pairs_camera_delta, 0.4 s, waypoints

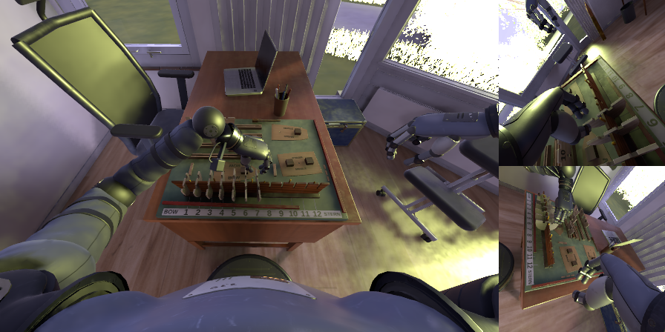R 369 -22 403, 0 58 82, -76 -54 37, 20, tips 15 29 125, 24 64 125, 6 64 125, -10 40 66, -21 39 60. L 23 10 537, 6 53 84, -100 7 2, 18, tips 15 -30 124, 25 -63 126, 6 -62 126, -10 -41 59, -22 -41 54. Base. Head 0 54. Camera 568, 0 -58 -82

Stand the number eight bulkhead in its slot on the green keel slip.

R: position x=+0 y=+0 z=+0 grip=-1 thumb thumb_x=+0 thumb_y=+0 thumb_z=+0 index index_x=+0 index_y=+0 index_z=+0 middle middle_x=+0 middle_y=+0 middle_z=+0 ring ring_x=+0 ring_y=+0 ring_z=+0 little little_x=+0 little_y=+0 little_z=+0 | L: position x=-48 y=-79 z=+40 rotation rx=-1.2 ry=-14.8 rz=-19.7 grip=-1 thumb thumb_x=+0 thumb_y=-1 thumb_z=+0 index index_x=-1 index_y=+0 index_z=-1 middle middle_x=+1 middle_y=+0 middle_z=-1 ring ring_x=+0 ring_y=+0 ring_z=+5 little little_x=+1 little_y=+1 little_z=+4 | base forward=+0 left=+0 turn_left=+0.0
